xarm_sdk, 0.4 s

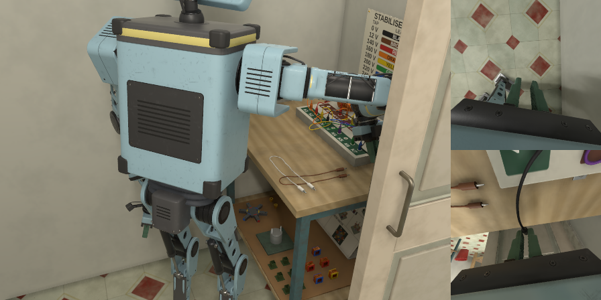R 309 -530 898, -32 -38 -87, 77 -64 0, 10. L 34 288 474, -15 21 -97, 88 47 -4, 20. Base. Camera -1015 -619 1682, 77 38 -52, 44 -90 -2
right.set_servo_cartesian([309.2, -530.4, 898.1, -179.7, 29.7, 50.7])
right.set_gripper_position(78)
left.set_servo_cartesian([33.9, 288.3, 473.6, -177.8, -14.9, 117.3])
left.set_gripper_position(157)
base.move(0.0, 0.0, 0.0)

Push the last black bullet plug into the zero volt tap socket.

right.set_servo_cartesian([363.6, -500.0, 955.6, -179.7, 21.0, 84.9])
right.set_gripper_position(3)
left.set_servo_cartesian([33.8, 288.3, 473.5, -177.7, -14.9, 117.3])
